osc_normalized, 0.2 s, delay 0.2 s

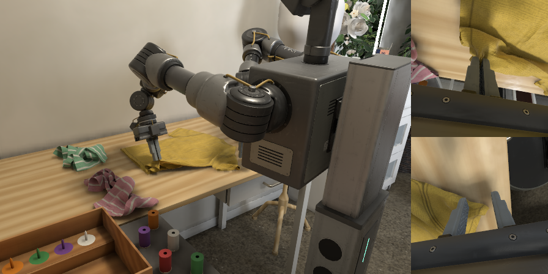R 323 -124 828, 0 0 -100, -98 17 0, 37. L 528 135 839, -46 8 -88, -18 -98 0, 4. Base. Camera -342 852 1392, 61 -69 -39, -74 -68 4

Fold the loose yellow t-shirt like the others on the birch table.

[0.000, 0.000, 0.000, 0.000, 0.000, 0.000, 0.33, -0.072, 0.020, -0.012, -0.019, -0.115, -0.001, 0.99, 0.000, 0.000, 0.000]
